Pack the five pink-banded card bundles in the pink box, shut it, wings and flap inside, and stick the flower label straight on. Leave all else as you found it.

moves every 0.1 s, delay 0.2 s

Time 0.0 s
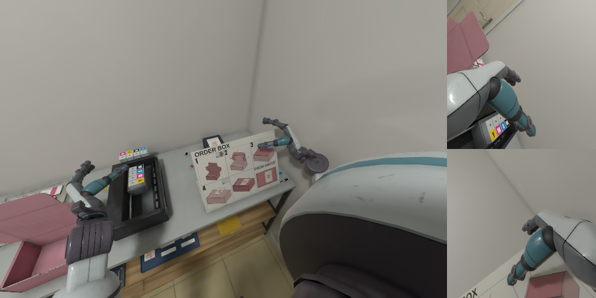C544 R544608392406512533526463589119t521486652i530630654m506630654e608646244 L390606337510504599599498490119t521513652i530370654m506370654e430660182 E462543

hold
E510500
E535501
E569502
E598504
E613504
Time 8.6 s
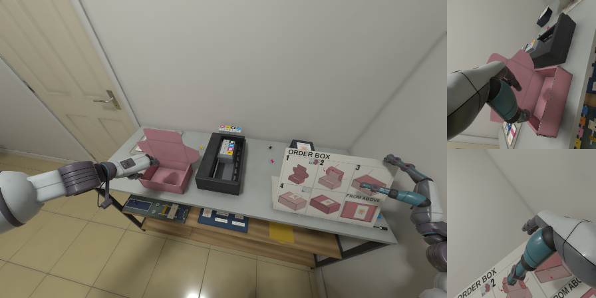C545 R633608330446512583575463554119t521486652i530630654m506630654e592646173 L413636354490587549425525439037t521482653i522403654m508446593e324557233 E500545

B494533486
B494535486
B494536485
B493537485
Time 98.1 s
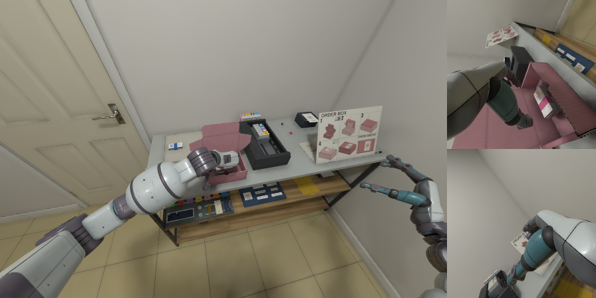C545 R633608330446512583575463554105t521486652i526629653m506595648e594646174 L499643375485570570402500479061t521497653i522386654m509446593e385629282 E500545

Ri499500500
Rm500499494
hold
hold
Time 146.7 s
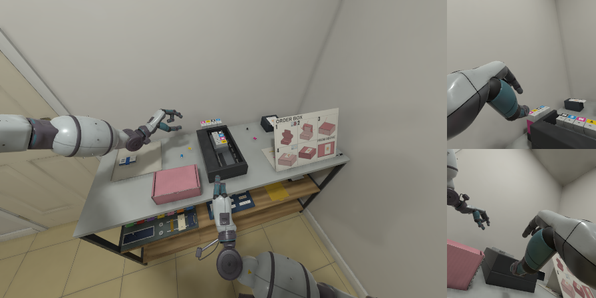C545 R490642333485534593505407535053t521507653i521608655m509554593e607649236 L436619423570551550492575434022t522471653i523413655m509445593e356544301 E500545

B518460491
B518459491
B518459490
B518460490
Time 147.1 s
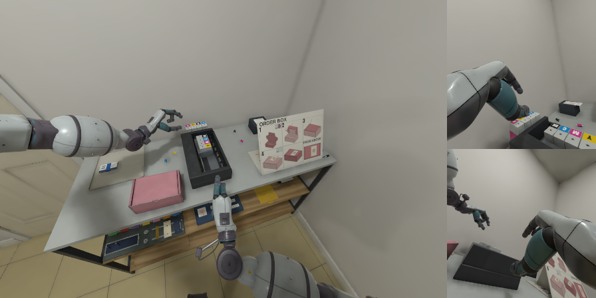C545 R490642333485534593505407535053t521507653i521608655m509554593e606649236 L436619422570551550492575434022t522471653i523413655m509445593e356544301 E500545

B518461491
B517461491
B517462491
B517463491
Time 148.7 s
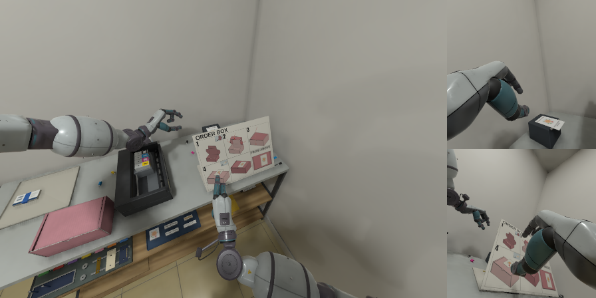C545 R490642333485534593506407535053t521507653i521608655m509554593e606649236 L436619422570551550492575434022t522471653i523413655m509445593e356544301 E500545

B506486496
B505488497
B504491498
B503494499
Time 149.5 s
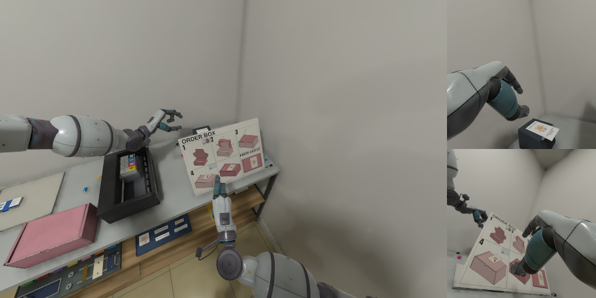C545 R490642333485534593506407535053t521507653i521608655m509554593e606649236 L436619422570551550492575434022t522471653i523413655m509445593e356544301 E500545

L510508501e501514501
L521517503e503528502
L528524504e505536503
L530524505e508537505
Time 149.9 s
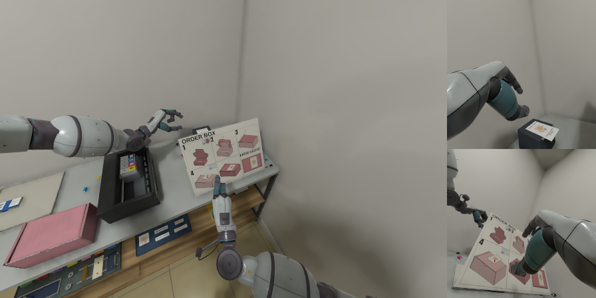C545 R490642334485534593505407535053t521507653i521608655m509554593e607649236 L438620423570551550492575434022t521471653i523413655m509445593e356546302 E500545

L530526504
L529525503501499499500
L526524501501498500500
L522527498501496501500
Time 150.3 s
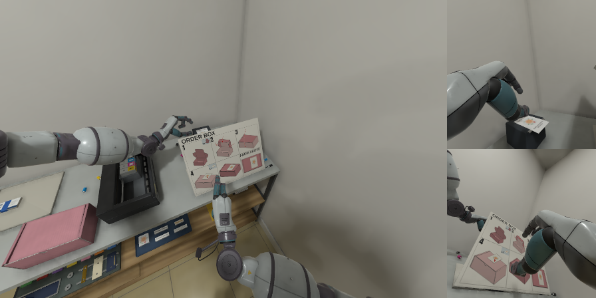C545 R490642333486534593505407536053t521507653i521608655m509554593e607649235 L450631424570551549492575434022t521472653i523413655m509445593e360560304 E500545

L517525496502495500500e512520505
L514525495502495500500
L511523497502495501500
L509523498501495501500
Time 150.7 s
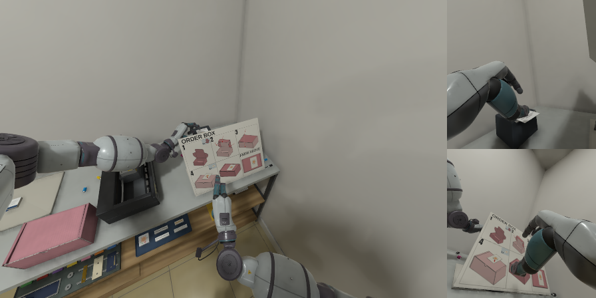C545 R490642333486534593506407535053t521507653i521608655m509554593e606649236 L460642424568550553495576435022t521472653i523413655m509445593e366569308 E500545

L507521501501495500500
L505519504502495500500
L504514508
L503508512501498501500e513505508
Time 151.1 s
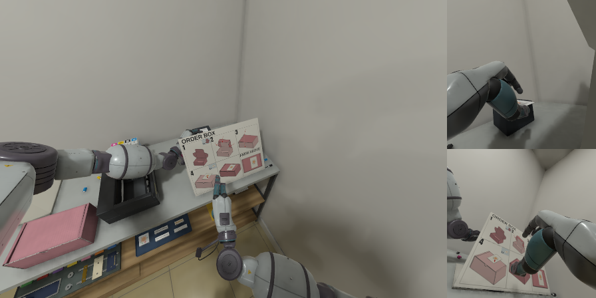C545 R490642333485534593505407535053t521507653i521608655m509554593e607649236 L464651424564550559499577436022t522472653i523413655m509445593e370578309 E500545

L502503514
L502502512
L501502507499500500500
hold
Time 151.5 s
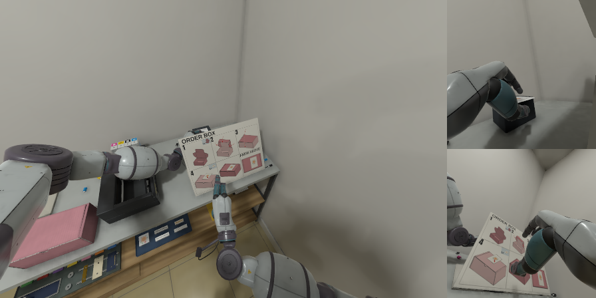C545 R490642333486534593506407535053t521507653i521608655m509554593e607649236 L466655429561549562501578438022t521472653i523413655m509445593e376582311 E500545

hold
hold
L499500501t500496500i500503500
L499501502t500495500i500504500
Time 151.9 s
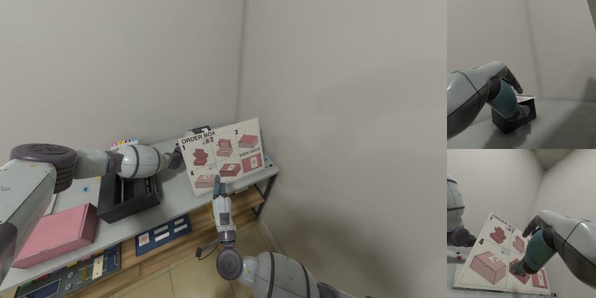C545 R490642333485534593505407535053t521507653i521608655m509554593e607649236 L466656431561549562501578437022t521472653i523413655m509445593e377582312 E500545

Lt500495500i500504500
Lt500496500i501504500
L499500500t500496500i501504500
Li500504500
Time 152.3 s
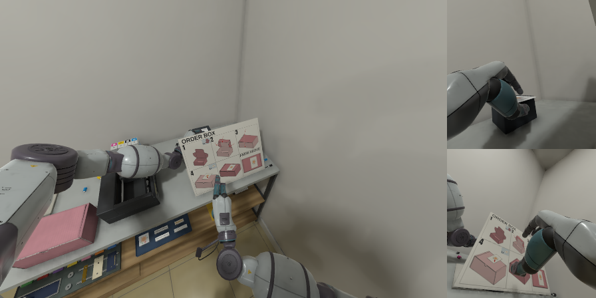C545 R490642333485534593505407535053t521507653i521608655m509554593e607649236 L466656431561549562501578437016t522467653i523417655m509445593e377582312 E500545

Lt500496500i500504500
Lt500496500i500504500
Lt499496500i500504500
Lt499496500i500504500
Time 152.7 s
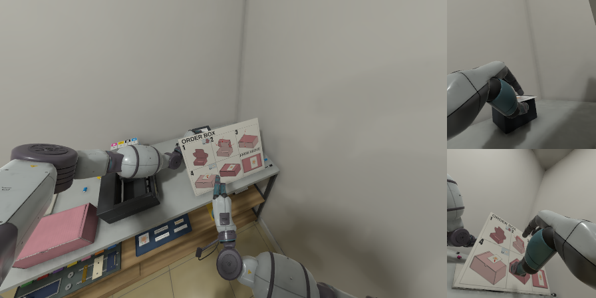C545 R490642333485534593505407535053t521507653i521608655m509554593e607649236 L465656431561549562501578437010t522464653i523421655m509445593e377582312 E500545

Lt500496500i501504500
Lt500496500i500504500
Lt500496500i500504500
Lt500496500i500504500
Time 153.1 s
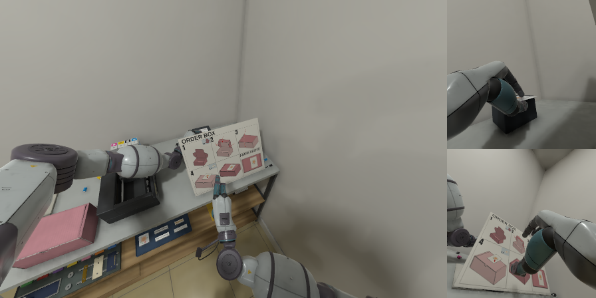C545 R490642333485534593505407535053t521507653i521608655m509554593e607649236 L465656431561549562501578437002t521458653i524426655m509445593e377582312 E500545

Lt500496500i501505500
Lt500495500i501505500
Lt500499500i500501500
L500499500t500496498i500504498m500500499
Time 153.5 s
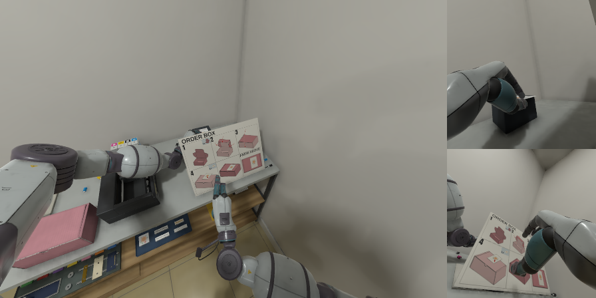C545 R490642333485534593505407535053t521507653i521608655m509554593e607649236 L465656431561549562501578437000t521454653i524430655m509445593e377582312 E500545

L500493501t501492497i501508497m500501496
L500486501t501489496i502512496
L500481501m500500496e493488499
L499478501501500500500m500500496e492486499
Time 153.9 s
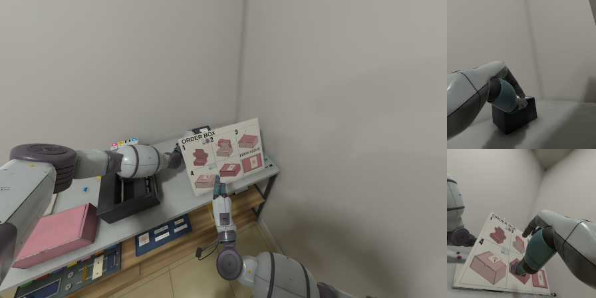C545 R490642333485534593505407535053t521507653i521608655m509554593e607649236 L465655431561549562501578437000t521452653i525432655m509446592e377582312 E500545

L497474502m500500496e490485498
L495473503m500500496e489484497
L492469504500501499500m500500496e488481496
L487469504499502499500m500500496e487480495
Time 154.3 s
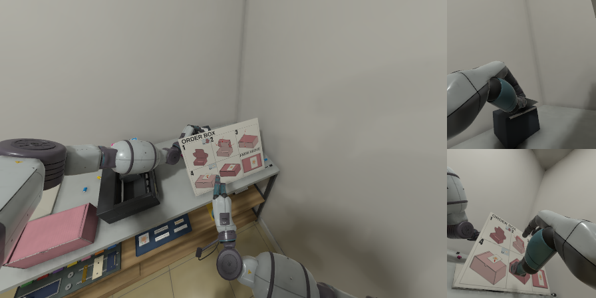C545 R490642333485534593506407535053t521507653i521608655m509554593e606649236 L464646432561549562501578438000t521450652i525435654m509446586e373576311 E500545

L482469502499503498500e484480492
L475468500500503498500t502491498m500499497e481480489
L467473494e476480483
L461474489500501499500e473480478
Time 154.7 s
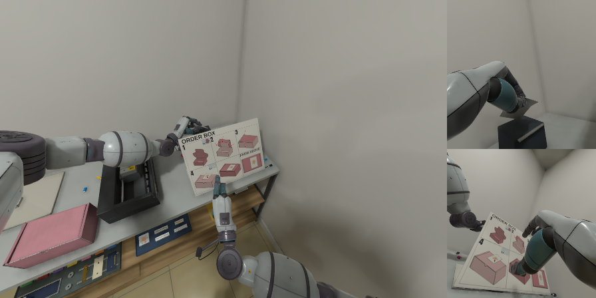C545 R490642333485534593506407535053t521507653i521608655m509554593e607649236 L459632433563548561501578437000t521450652i525435654m509446582e367568309 E500545

L458477486m500499498e472481475
L460478486e474483475
L467482489e480486479
L475486492
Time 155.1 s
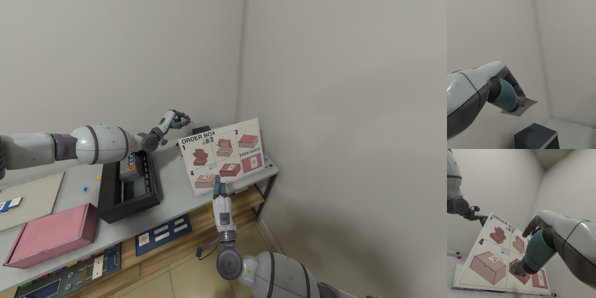C545 R490642333485534593505407535053t521507653i521608655m509554593e607649236 L443621429565547560501578437000t521450653i525434654m509445579e356559300 E500545

L487493496
L496500499
hold
hold
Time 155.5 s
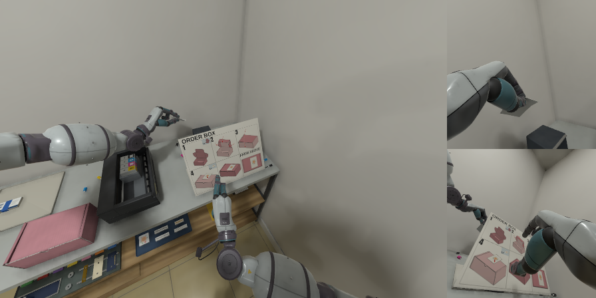C545 R490642333485534593505407535053t521507653i521608655m509554593e607649236 L433615425565547560501578437000t521449653i525434654m509444578e349555293 E500545

hold
B499502501
B496506504
Lt503492497 B493511506
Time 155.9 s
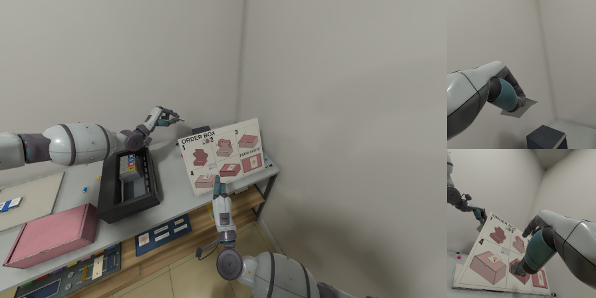C545 R490642333485534593506407535053t521507653i521608655m509554593e607649236 L432615425565547559500578437000t521449653i525434654m509444578e349555293 E500545

B491515509
B488519511
B486522514
B484526516
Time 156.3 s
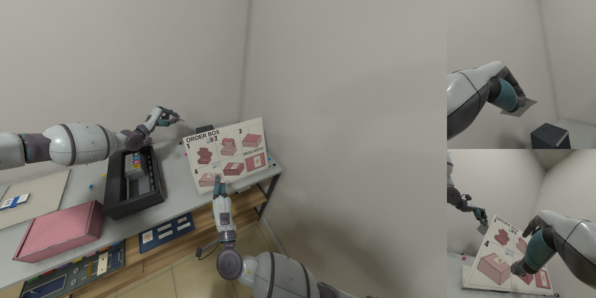C545 R490642333485534593506407535053t521507653i521608655m509554593e606649236 L432615425565548559500578437000t521450652i525434654m509444578e349555292 E500545

B482529517
B480531519
B478533520
B477535521
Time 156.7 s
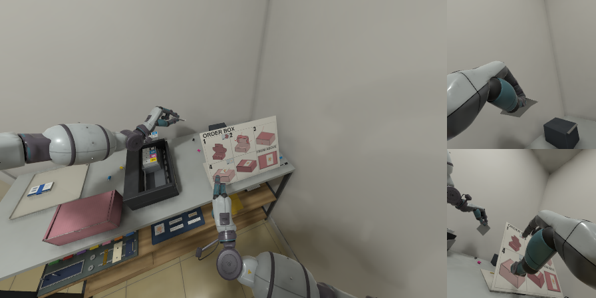C545 R490642333485534593506407535053t521507653i521608655m509554593e606649236 L432615425565548559500578437000t521450652i525434654m509444578e349555292 E500545

B477537522
B477537523
B476537523
B476537522
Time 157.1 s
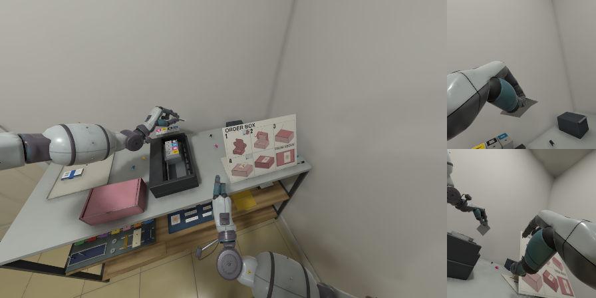C545 R490642333485534593506407535053t521507653i521608655m509554593e606649236 L432615425565547559500578437000t521450652i525434654m509444578e349555293 E500545

B477536522
B478535521
B479533520
B480531519
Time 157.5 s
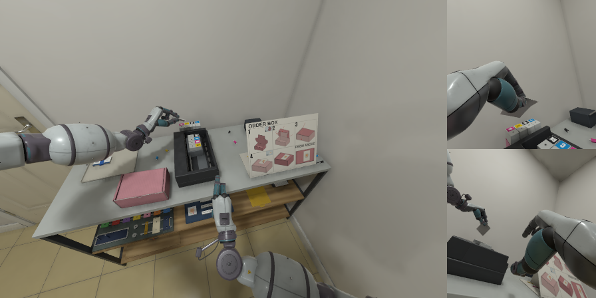C545 R490642333486534593505407535053t521507653i521608655m509554593e605649236 L432615425565547559501578437000t521450652i525434654m509444578e347555290 E500545

B482528517
B484525515
B487522513
B489518511
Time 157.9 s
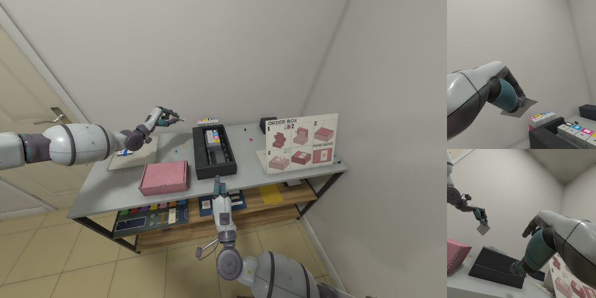C545 R490642333486534593505407535053t521507653i521608655m509554593e607649236 L433615425565547559501578437000t521450652i525434654m509444578e350555293 E500545

B491514508
Lt504492497 B494509506
B497505503
hold
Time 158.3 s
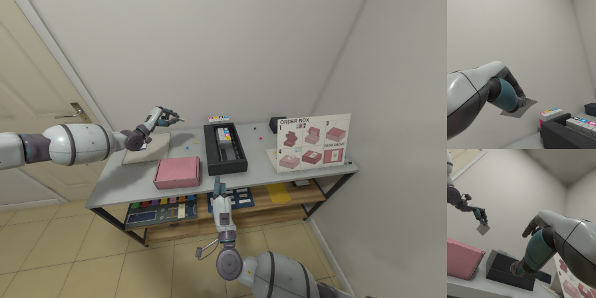C545 R490642333486534593505407535053t521507653i521608655m509554593e607649236 L433615425565547559501578437000t521450652i525434654m509444578e350555293 E500545

hold
hold
hold
hold
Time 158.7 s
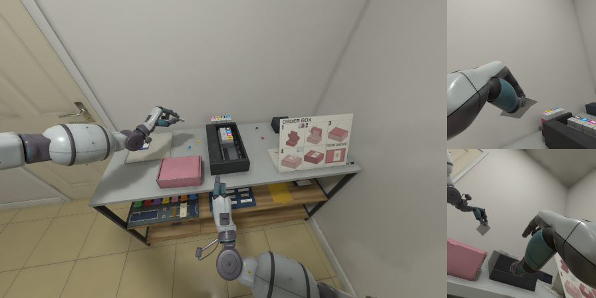C545 R490642333486534593506407535053t521507653i521608655m509554593e606649236 L432615425565547559500578437000t522450652i525435654m509444578e349555293 E500545

R495498508498496498500 L501502493500500499500
R490497518495491496500 L502505486500500497500
R487495525493488494500 L503508479501501496500
R484494528493486493500e513485534 L504510474501501495500
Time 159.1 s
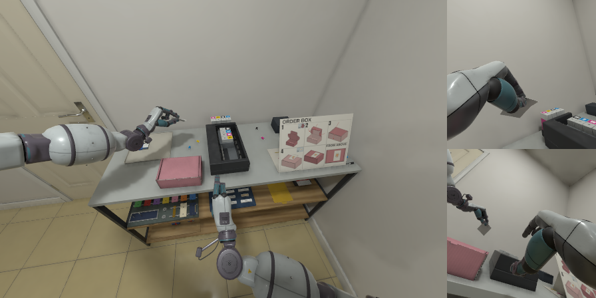C545 R489642335484535592503407536053t521507653i521608655m509554593e607649237 L433615424565547559501578437000t522450652i525435654m509444578e349555292 E500545

R483493529492484492500e514482540 L504510471501501494500
R483492530491484492500e513479543 L504510470501501494500e493506489
R482493530491484493500e511476546 L505511469501501494500e494506489
R482492530492484493500e511470551 L505509470501501494500
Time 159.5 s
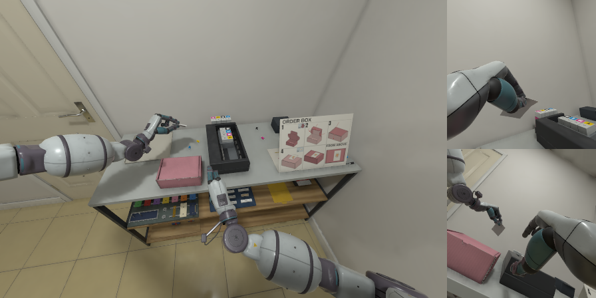C545 R482640346471547584486412545053t521507653i521608655m509554593e611643251 L434618414569542559506578438000t522450652i525435654m509444578e346559287 E500545

R483493530491484492500 L504513469500502494500
R482492530491484492500 L504511470501502494500
R482493530492484493500 L505510471501501494500
R483493529492485493500 L505510472501501494500e497507493
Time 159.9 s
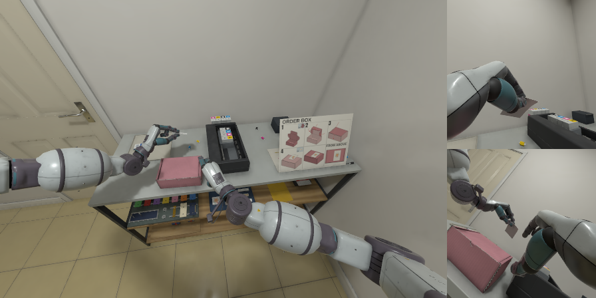C545 R474638358460560569465420549053t521507653i521608655m509554593e615632272 L436623400573535559512578439000t522450652i525435654m509444578e343562282 E500545

R484493527492485493500 L504510473501501494500e498506494
R485493527492486494500e497449550 L505509474501502495500e498506494
R485494527492487494500e493451545 L504509474500502495500e498507494
R484495526492486493500e489448545 L504510474500501495500
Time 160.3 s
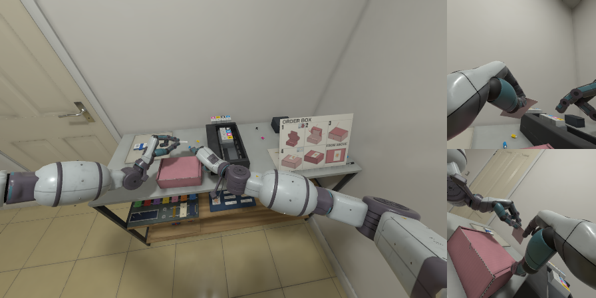C545 R465636370454571553446430547053t521507653i521608655m509554593e615614295 L438627387576528559518578440000t522450652i525435654m509444578e341565278 E500545

R484492526492486493500e485441545 L504508475501501495500
R485493524493488494500e483440541 L504508478501501496500t503495499i501506498
R487494521494490495500e481440537 L503506482501501496500t501498500i501503499m500500501
R488495519494491495500e477435536 L502506484500501497500m500500502
